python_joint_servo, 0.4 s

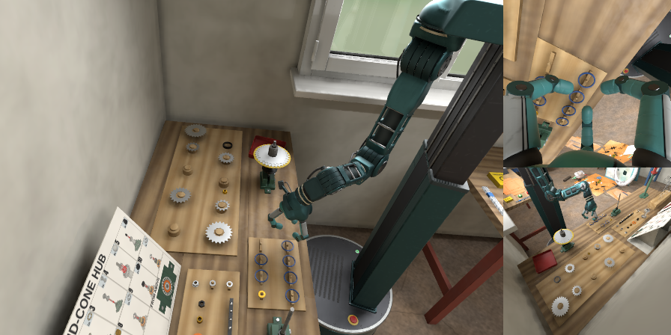R joints -61 5 105 -28 -81 -137, 309 299 92, 0 -1 -100, -97 -25 0, 45, tips 0 -31 136, 26 15 136, -27 15 137. Torso joints 728. Base. Camera 321 980 914, 15 -74 -66, -95 -29 11
arm.servo_j([-1.058, 0.095, 1.828, -0.495, -1.422, -2.392])
arm.gripper.move(0.045)
arm.move_thumb(0.000, -0.031, 0.136)
arm.move_index(0.026, 0.015, 0.136)
arm.move_middle(-0.027, 0.015, 0.137)
torso.move(0.728)
base.move(0.000, 0.000, 0.000)

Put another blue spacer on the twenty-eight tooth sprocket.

arm.servo_j([-1.074, 0.099, 1.798, -0.486, -1.386, -2.383])
arm.gripper.move(0.046)
arm.move_index(0.027, 0.015, 0.137)
arm.move_middle(-0.027, 0.016, 0.137)
